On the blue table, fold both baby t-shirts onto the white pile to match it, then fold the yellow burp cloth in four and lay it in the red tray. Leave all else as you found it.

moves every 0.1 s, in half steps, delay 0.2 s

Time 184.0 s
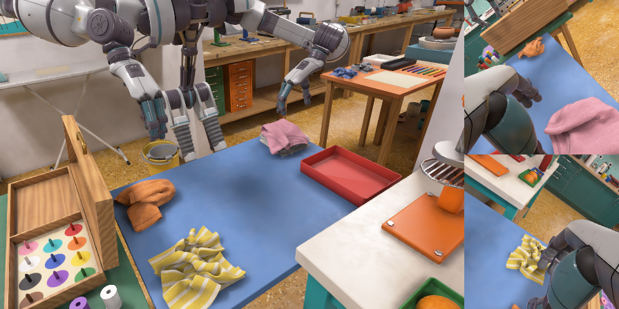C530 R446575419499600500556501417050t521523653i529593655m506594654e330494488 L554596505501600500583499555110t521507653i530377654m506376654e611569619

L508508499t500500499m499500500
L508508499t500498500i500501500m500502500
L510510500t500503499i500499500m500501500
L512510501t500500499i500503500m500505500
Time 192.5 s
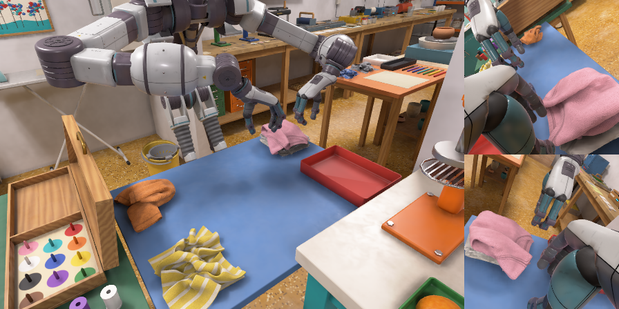C530 R523605477503600507595495530050t521523653i529593655m506594654e385537454 L567609506500600500583500555040t521473653i530412654m506412654e610573625

R507500507496492502500e519482494
R507500505496494502500e516484494
R506498502496496502500e512486496
R502500504497496500500e511490498
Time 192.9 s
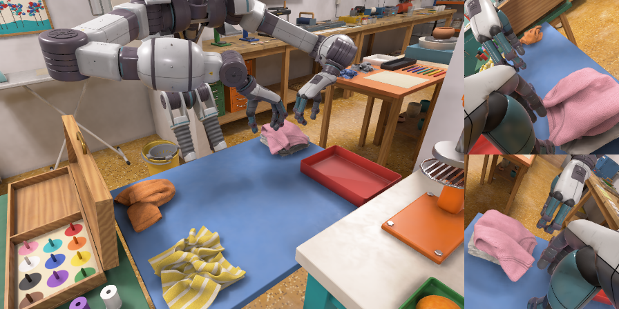C530 R525605479501600502593498537050t521523653i529593655m506594654e390533452 L567609506500600500583500555040t521473653i530412654m506412654e610573625

R502498504497496500500
hold
hold
hold
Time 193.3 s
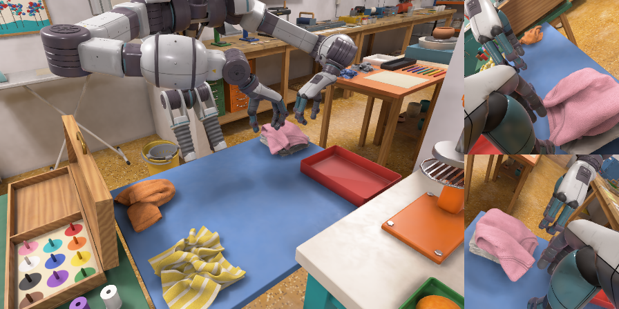C530 R526605479500600500592500540050t521523653i529593655m506594654e392530452 L567608505500600500583500555040t521473653i530412654m506412654e610572625

R502500501500504500500
R503500502500510500500 Lt500499500
R504500505500514500500 L497500500
R505502506500516500500
